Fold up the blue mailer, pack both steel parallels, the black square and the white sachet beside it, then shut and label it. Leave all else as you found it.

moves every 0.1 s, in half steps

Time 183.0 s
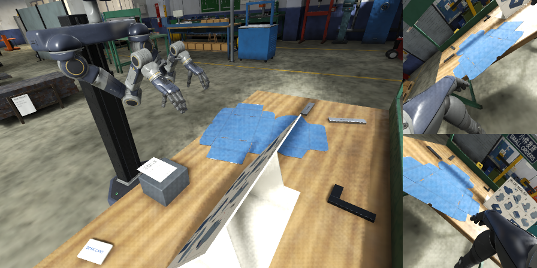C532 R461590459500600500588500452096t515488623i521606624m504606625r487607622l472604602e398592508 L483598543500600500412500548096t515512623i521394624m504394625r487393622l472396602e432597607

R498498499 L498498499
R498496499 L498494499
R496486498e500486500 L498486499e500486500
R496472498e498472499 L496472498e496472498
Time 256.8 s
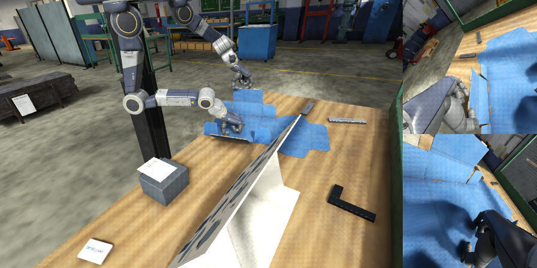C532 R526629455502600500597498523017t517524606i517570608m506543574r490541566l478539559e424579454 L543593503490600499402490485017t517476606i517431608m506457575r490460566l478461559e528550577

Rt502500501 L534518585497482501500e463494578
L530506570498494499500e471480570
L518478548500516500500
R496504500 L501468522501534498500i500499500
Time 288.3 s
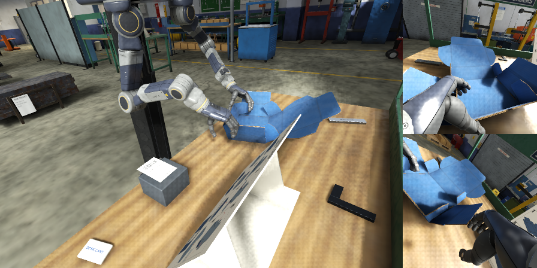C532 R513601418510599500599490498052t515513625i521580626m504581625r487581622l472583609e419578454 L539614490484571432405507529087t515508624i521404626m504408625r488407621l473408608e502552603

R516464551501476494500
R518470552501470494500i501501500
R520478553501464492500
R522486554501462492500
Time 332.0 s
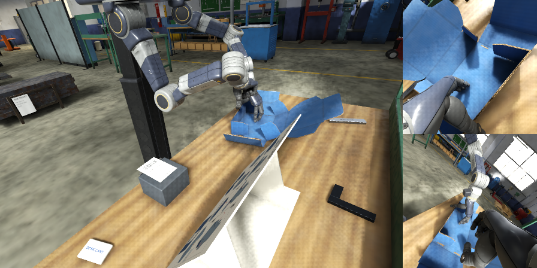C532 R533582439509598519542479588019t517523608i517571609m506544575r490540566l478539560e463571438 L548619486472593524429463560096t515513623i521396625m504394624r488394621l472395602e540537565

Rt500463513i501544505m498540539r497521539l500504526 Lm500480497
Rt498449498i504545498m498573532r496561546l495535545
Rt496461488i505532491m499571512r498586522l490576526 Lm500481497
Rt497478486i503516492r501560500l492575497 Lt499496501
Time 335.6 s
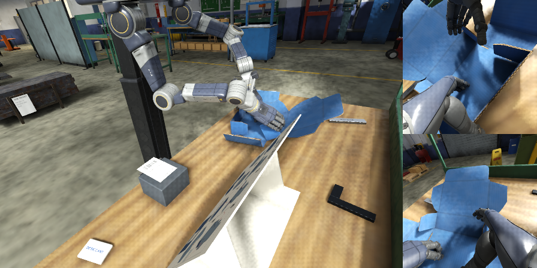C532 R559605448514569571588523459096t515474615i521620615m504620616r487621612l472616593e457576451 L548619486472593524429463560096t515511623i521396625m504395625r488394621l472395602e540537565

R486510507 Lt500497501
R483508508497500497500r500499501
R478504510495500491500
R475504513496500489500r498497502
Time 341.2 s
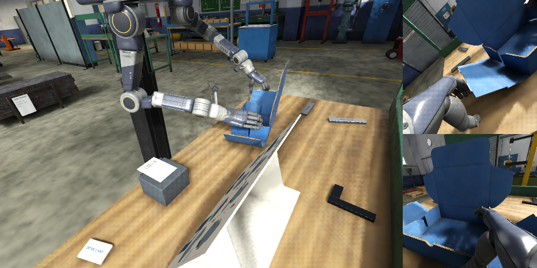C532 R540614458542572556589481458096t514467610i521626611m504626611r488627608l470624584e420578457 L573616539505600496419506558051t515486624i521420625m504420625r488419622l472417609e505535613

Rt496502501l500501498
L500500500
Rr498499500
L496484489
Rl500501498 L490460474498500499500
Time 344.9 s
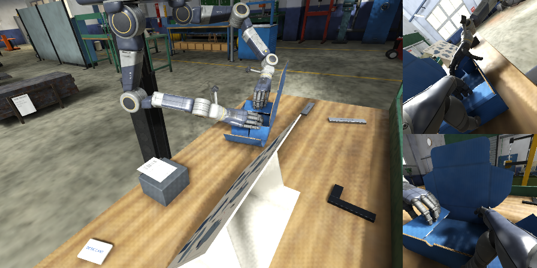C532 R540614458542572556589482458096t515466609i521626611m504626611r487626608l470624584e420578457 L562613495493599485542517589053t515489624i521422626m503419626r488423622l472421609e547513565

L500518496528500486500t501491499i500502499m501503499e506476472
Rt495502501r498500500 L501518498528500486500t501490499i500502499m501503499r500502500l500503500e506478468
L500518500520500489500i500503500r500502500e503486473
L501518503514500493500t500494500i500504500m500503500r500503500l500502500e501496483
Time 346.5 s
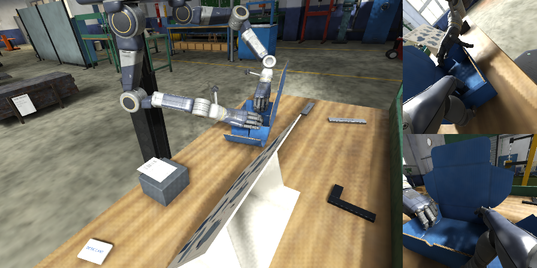C532 R540614458542572556589482458096t515466608i521626611m504626611r488627608l470624584e420578457 L565620499501600501543499590014t515466622i521438624m504435624r488437622l472435609e546516566

Rl500501497 Lt501492498i500508498m500503500r500503500l500502500
Rt494503501l500501498 Lt501490497i500508498m500504500l500503500
Lt501488497i499508498m500504500r500503500l500503500
Rt495502501 Lt501487496i499508498m500503499l500503500
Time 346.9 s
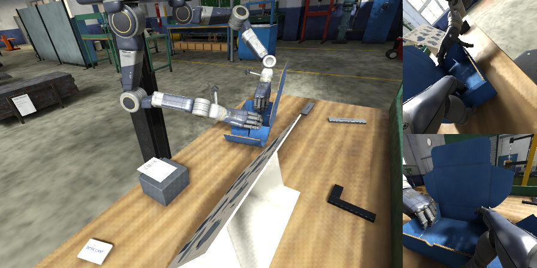C532 R540614458542572556589482458096t514466608i521626611m504626611r487627608l469624584e420578457 L565620500501600501543498590007t515463622i521443624m504440624r488440622l472438609e546516566

Rt499504503i500498501r500495505l502494506 Lt501486495i500508497m500503499r500503500l500503500
Rt500506504i500497502m500499501l502494507 Lt501485494i500509497m500504499r500503500
Rl502495506 Lt501484494i500510496l500502500
Rt499505503 Lt501482493i499511496m500503499r500504498
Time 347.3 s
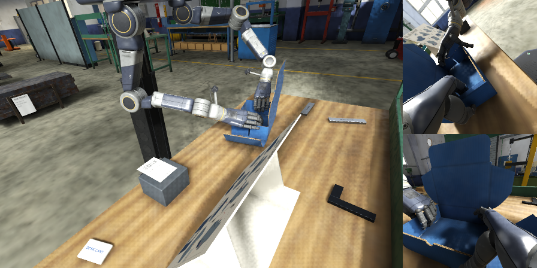C532 R540614458542572556589481458096t517467610i521623612m504625612r490623612l471620590e420578457 L565620500501600501543498590005t515463622i521443624m504442623r488442622l472441610e546516566

Lt502480492i499512496m500504499r500504498l500502500
Lt502479492
Rt497502501i500501499m500501499 Lt502477490i499513495m500505498l500502500
Lt502475489i499514494m500506498
Rt497501500i500502499 L498502495503500499500t503474489i500515494
Rt497502501i500501500 L496510494511500496500t503475489e502498486
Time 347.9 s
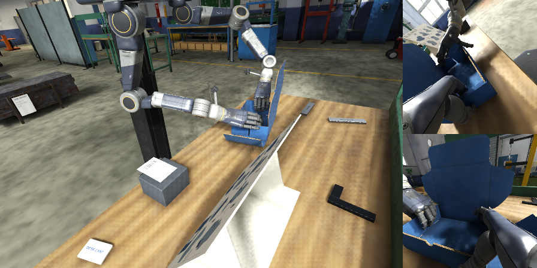C532 R540614458542571556589481458096t518467609i521624611m504626611r490622612l471620590e420578457 L565620500501600502543498590004t515463623i521444624m504444624r488443621l472443610e547516565

Rt497504503i500499501 L496516494514500493500t502477491i499513495e503502484
Rm500499500 L495516496509500495500t501478491i498511495m500504498r500502499
Lt503478491i498510496m500503499
Rt497502501 Lt503478491
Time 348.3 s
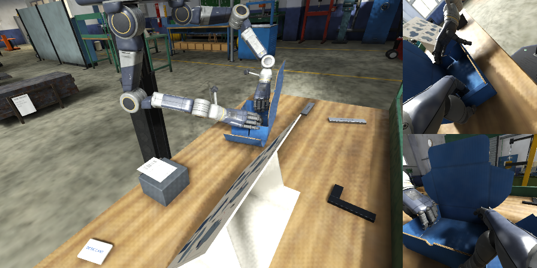C532 R540614458542571556589481458096t518469611i521623612m504625611r490622612l470620590e420578457 L565621499505600508542491590004t515464623i521445624m504444623r488444621l472444610e547515564

Rt497501499i500501499m500501500 L499514497502500501500t503479492i500509497
Rt497500499
Rt497500500 Lr500501500
Rt497503502i500499500 L496516498503500499500t502480493i499508497m501502500
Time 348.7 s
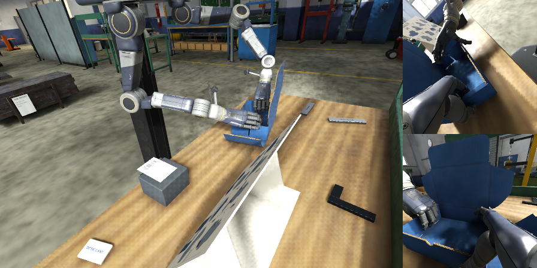C532 R540614458542571556589481458096t518467609i521624611m504626611r490622612l471620590e420578457 L565621499504600509542490590004t515464623i521445624m504444623r487444621l472444610e547515563

Rt497504503m500499501 L497524497511500496500t502481493e501506478
L495528496516502494500m500502499e502508472
L495522496511500494500t501482493e500510485
Le500508496
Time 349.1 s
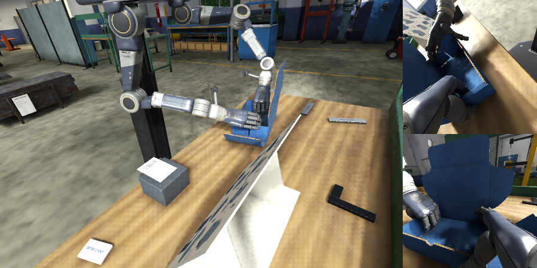C532 R540614458542571556589481458096t518469611i521623612m504625612r490622612l471620590e420578457 L565623499508598516542482589004t515464624i521445624m504444623r487444621l472444610e548515560

Rt497501500i500501500m500501499 Li500507498m500501500
Rt497500499
Rt497500499i500501499
hold
Rt497503502i500499500 L496514498503502499500t501483494i499506497
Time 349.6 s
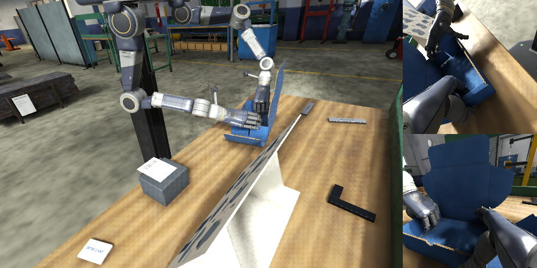C532 R540614458542571556589481458096t518467609i521624611m504626611r490622612l471620590e420578457 L565623499509598517541481589005t515465624i521445625m504444624r487445621l472444610e548515560

Rt497504503i500499501m500499500 L496520498511502496500t501484494
L495524498516500494500t501484495i499505498e501504468
L496520498t501484495i500504499
Rt497503501 L497518501504502500500t502484495
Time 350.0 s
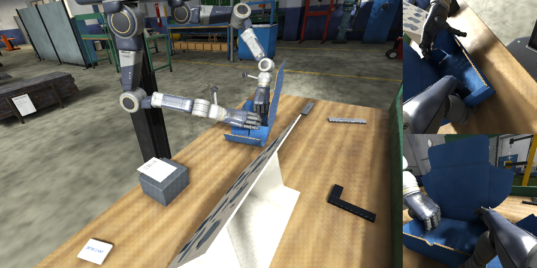C532 R540614458542571556589481458096t518469611i521623612m504625611r490622612l470620590e420578457 L565624499511597523541474588005t515466624i521447623m504445623r487445621l472444610e548514556

hold
hold
R504490502
R505462502
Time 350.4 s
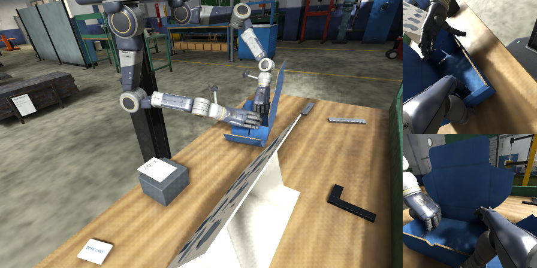C532 R540612458541571557589482458096t516470611i521623612m504625611r489622613l471619591e420578457 L565624499511597523541474588005t515466624i521447623m504445623r487445621l472444610e548514556

R501432512499500497500m500500501r498499500
R490422522492500499500t499502501i500499501
R484436535482498501500t500502502m500499501
R487456543473498501500t500497499m500498502r500497503l500497503
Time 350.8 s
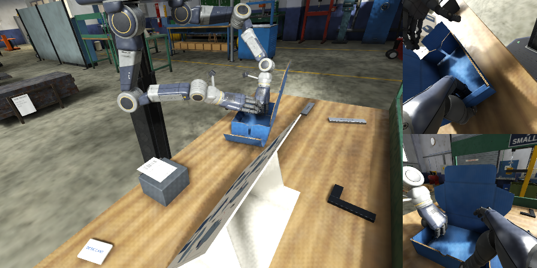C532 R538598463541577549589477461096t515473613i521622613m504625613r487621613l472618592e417577457 L565624499511597523541474588005t515466624i521447623m504445623r487445621l472444610e548514556

R493478530479498502500t500503504i500491507m500490509r500488508l500489509
Rt500508506i500490508m500489509r500487508l500489509
R500502500500500500500i500489507m500487508r500486505l500489507
Rt500507503i500487506m500486505r500487502l501490506
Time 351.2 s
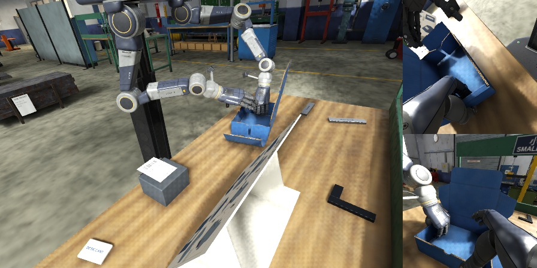C532 R537596466541580545589476462096t515479619i521611621m504611623r488605621l472604602e416577456 L565624499511597523541474587005t515466624i521447623m504445623r487445621l472444610e548514556

Rt500505503i500488505m500487503r500489501l501492505
R500500500t500508504i500491503m500489502r500487500 L500500500500500500500
Rt500508504i500493502m500488501r500488500l500494503
Rt500513503i500487500m500488500r500488500l500493503
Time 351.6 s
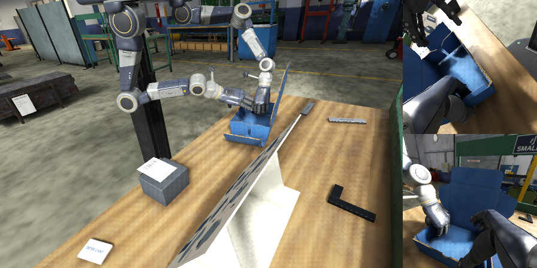C532 R538597466540580545589476462093t515488623i521598626m504594626r488588622l472595607e416577456 L565624498510597523541475588005t515465624i521446624m504444624r487445621l472444610e548514557

Rt500511502i500488500m500488500r500495500l500492503 Lt501486495
Rt500513501i500490500m500488500r500495500l500489502
Ri500495500m500495500r500496500l500494501 Li499505498
Rt500507499i500496500m500496500r500497500l500496500
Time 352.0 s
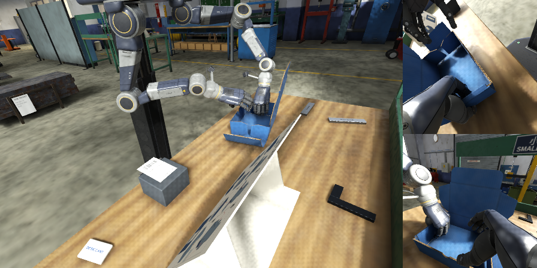C532 R537596466541580545589476462065t515503625i521585626m504583625r488581622l472584610e416577456 L565624498510597523541475588005t515465624i521446624m504444624r487445621l472444610e548513556

R494500519487500501500t500508500i500496500m500498500 L497510503503500497500
R485496544466498502500t500507500i500499500m500499500 L494520504506502496500
R483496558455498502500t501514499i500491499m500495499 L493522506e497518497
R486498560453498503500t500502500i500498500m500499500 Le497520501
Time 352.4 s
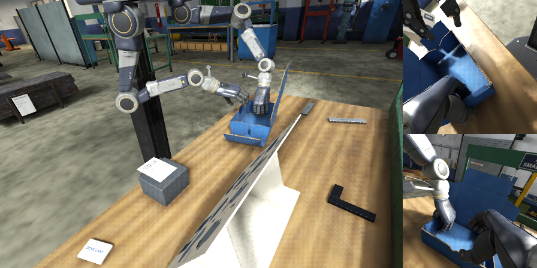C532 R534596475539589524590468471048t516515624i521578625m504579625r488581622l473583610e415577455 L565624498512596524541473587005t515466624i520447623m504445623r487445621l472444610e548514556

R495498541466500502500t500501500
R500498515t499498500
hold
R498500499500498500500
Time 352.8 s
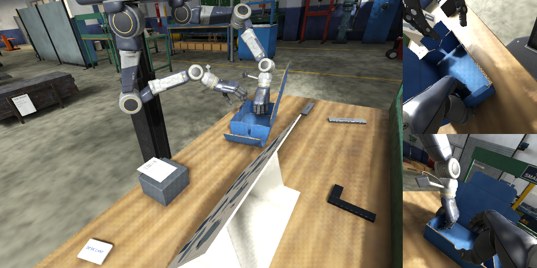C532 R534596478539591514590466474051t515514625i521580626m504580625r488581622l473583610e417577454 L565624498512596524541473587005t515467624i520447623m504445623r487445621l472444610e548514556

hold
R500500500
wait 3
R497498501
hold
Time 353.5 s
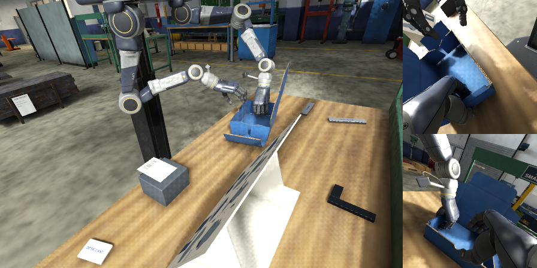C532 R533596478539591514590466474051t515514625i521580626m504580625r488581622l473583610e417577454 L565624498512596524541474587005t515467624i520447623m504445623r487445621l472444610e548514556

hold
hold
R512510541491502500500
R527520580482502501500
R534522590482502501500
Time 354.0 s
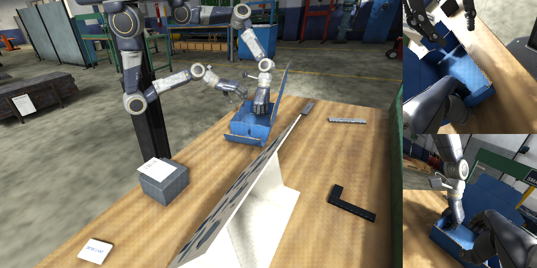C532 R535598484538592510590465475051t515514625i521580626m504580625r488581622l473583610e425579452 L565624498512596524541473587005t515467624i520447623m504445623r487445621l472444610e548514556

R534528585487502501500
R535538579491500500500
R532544565496500500500
R518536537
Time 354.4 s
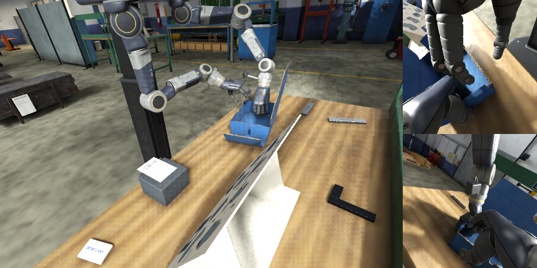C532 R544606503538592501590463478051t515514625i521580626m504580625r488581622l473583610e443579454 L565624498512596524541474587005t515467624i520447623m504445623r487445621l472444610e548514556

R505526513
R497520501
R496520498
R499520497
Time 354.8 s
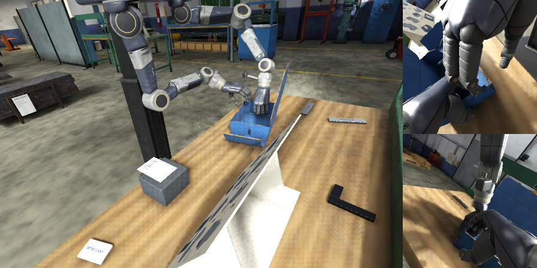C532 R544609505540592501589461478052t515514625i521582625m504580625r488581622l473583610e444579454 L565624498512596524541473587005t515466624i520447623m504445623r487445621l472444610e548514556

Ri500497500
L495520506
hold
Ri501496500
hold
R499518497i501495501
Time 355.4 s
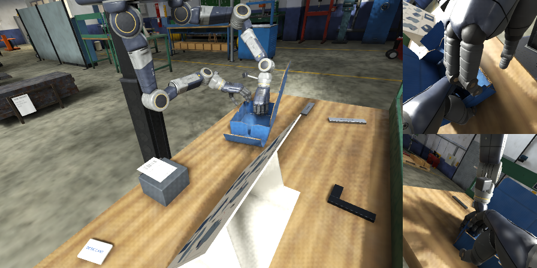C532 R544609505541591501589460478052t515514624i521582625m504580625r488581622l473583610e444579454 L565624498512596524541473587005t515466624i520447623m504445623r487445621l472444610e548514556

R499522497
R499526497
R501530498i501495500
R501530498i501494500
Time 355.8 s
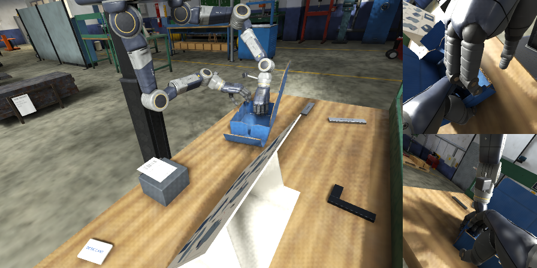C532 R544610505542591501588459478052t515514624i521582625m504580625r488581622l473583610e444579454 L565624498512596524541473587005t515466624i520447623m504445623r487445621l472444610e548515556

R501532498
Ri500493500
R499534497
hold
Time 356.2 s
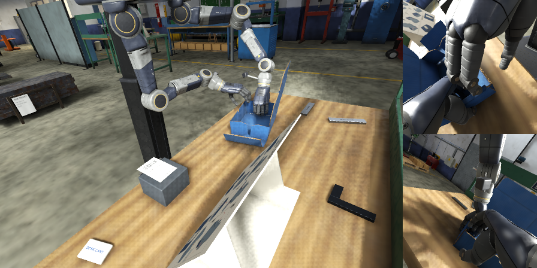C532 R544610505543590501588458478052t515514624i520583625m504580625r488581622l473583610e444579454 L565624498512596524541473587005t515466624i520447623m504445623r487445621l472444610e548515556

Ri501492501
R501534498i501491501
hold
R502534496i501490500
hold
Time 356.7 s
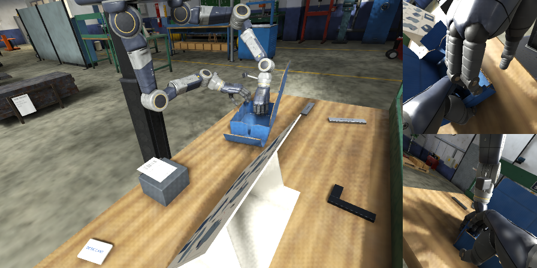C532 R544610505543590501588458478052t515514624i520582625m504580625r488581622l473583610e444579454 L565624498512596524541473587005t515466624i520447623m504445623r487445621l472444610e548515556

hold
Ri502490500 L495518506t502486496i500502500m500499501
Ri502489500 L495514506t501489497i500501501m500498501r500499500
Lt501491498i500500501e499504497
Lt501492498i500499501m500498501
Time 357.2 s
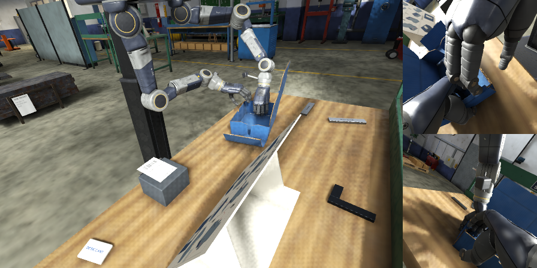C532 R545610505543590501588458477052t515514624i521581625m504580625r488581622l473583610e444579454 L565624498512596524541473587006t515467624i520447623m504444624r487444621l472444610e548515556

Lt501493499r500499501
hold
Ri500489500 Lt501494499i501498501m500498501
hold
Lt501495499r500501500
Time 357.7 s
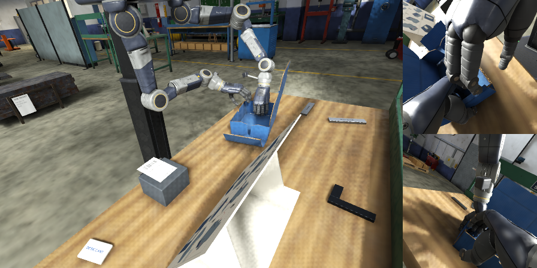C532 R545610505543590501588458477052t515514624i521581625m504580625r488581622l473583610e444578454 L565624498512596524541473587007t515467624i521446623m504444624r487443622l472444610e548515557

Lm500497501
R498532499 Lt500496499m500498501
R498518499 L496510505499502502500t500499499i500499500m500499500r500499500e497514512
R498506499 L496502505493502506500t500501500l500499500e494524528
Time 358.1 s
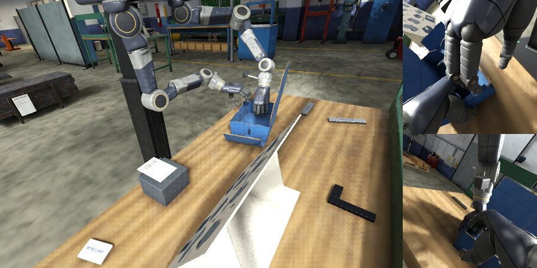C532 R545609505542591501589459477051t515514624i521580626m504580625r488581622l473583610e444579454 L565624498511597522542476588008t515468624i521446623m504444623r487444622l472444610e547516558

R500504500 L498492505482502510500t500501500i500498500m500498500r500498500l500498500
R496506500i500490499 L498482504478500510500r500498500
L497484501484500506500e492520533
Ri500493499 L496492500e497514512
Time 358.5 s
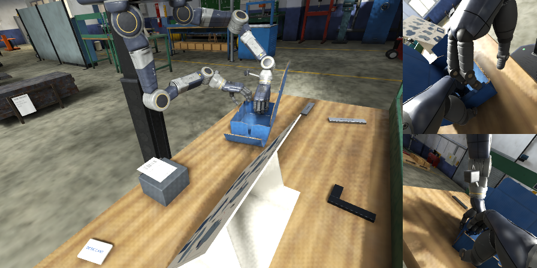C532 R545609505540592501589461478050t515514624i522578626m504580625r488581622l473583610e444579454 L564622499505599510543489589011t515469624i521444623m504442623r487442622l472442610e545521567

Ri500494499
Ri500494499
hold
Ri500495499
R494506499
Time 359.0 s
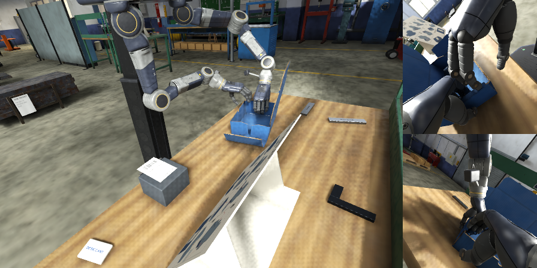C532 R545609505540592501590462478050t515514624i522578625m504580625r488581622l473583610e444579454 L564622499505599510543489589011t515469624i521444623m504442623r487441622l472442610e545521568

R494496499501498503500i499496499
R494486499 L499500502
R495488498499498502500i499500500
Ri500505501 Li500501500
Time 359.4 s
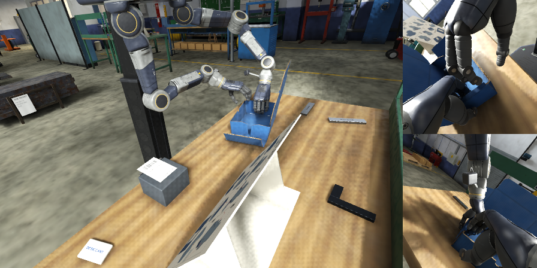C532 R544607505538592501590463479049t515514624i521575625m504580625r488581622l473583610e444579454 L565622499505599510543489589011t515469624i521443623m504442623r487441622l472442610e545521568

Ri500505501
Ri500504500 Li500502500
Lt500499500
hold
R498498499 Li500502499
hold
Li500502499
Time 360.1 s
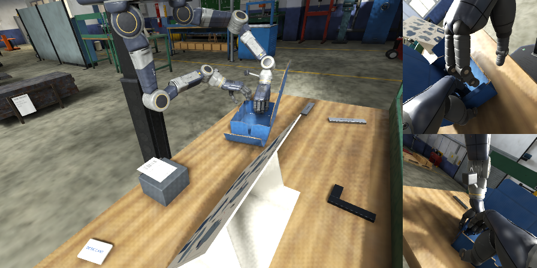C532 R544607505538592501590463479051t515514625i521580625m504580625r488581622l473583610e444579454 L565622499505599510543489589011t515469625i521444624m504442623r487441622l472442610e545521568

R498500499
R498506499501500498500 Li499503499
R497514501 Lt500498499
R497522501
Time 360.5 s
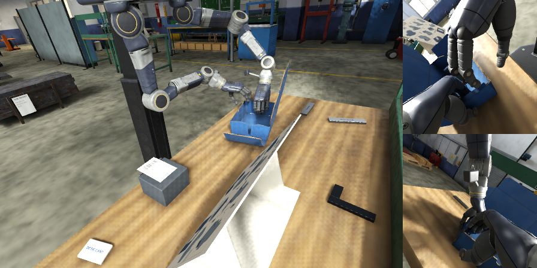C532 R544609505539592502590462479051t515514625i521580625m504580625r488581622l473583610e444579454 L565622499505599510543489589011t515469624i520445623m504442623r487441622l472442610e545521568

R497526501
R497526501
R497524497 Lt501497500i501502500
R500522496i501497501
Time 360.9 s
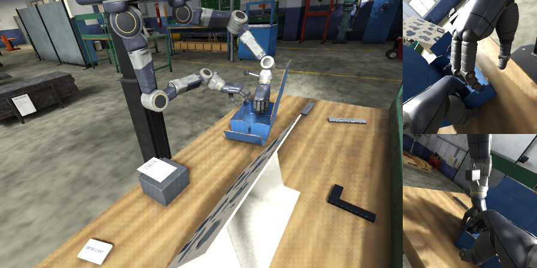C532 R544610506542591502589460479053t515514625i521584625m504580625r488581622l473583610e443579454 L564622499505599510543489589011t514470624i520446623m504442623r487441622l472442610e545521568

Ri501495501
Li500501499
Ri500495501 Lt501496499
Ri499494501 Lt501495499i499500500
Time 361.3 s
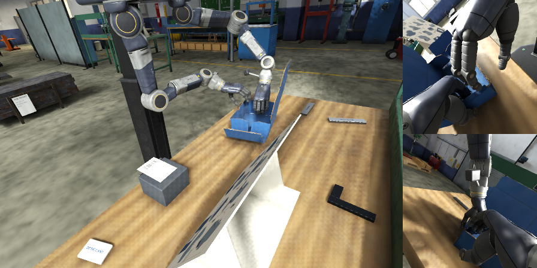C532 R544610506542591502589459479052t515514624i522583625m504580625r488581622l473583610e443579454 L564622499505599510543489589011t514470625i521446623m504442623r487441622l472442610e545521567

hold
Ri499494501 L500500500t501497500i500494502m500502502r500505500l500505500
R498524495500502509500i500493501 L500502504500498500500
L500502504m500503501r500505500
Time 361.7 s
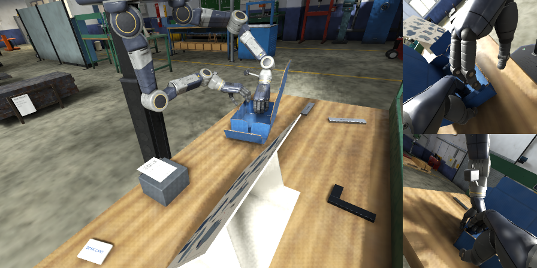C532 R544609506542591502589459479052t515514624i521582626m504580625r488581622l473583610e443579454 L564622499505599510543489590012t515469625i521440625m504444626r487445622l472446610e545521568

Ri500493500 Lm500505500r500501500
Lt501492498i500501500m500501499r500502499l501498500
Ri499492499 Lt501484495i500505498m500502498r501503499
Lt502478492i500509497m500504497
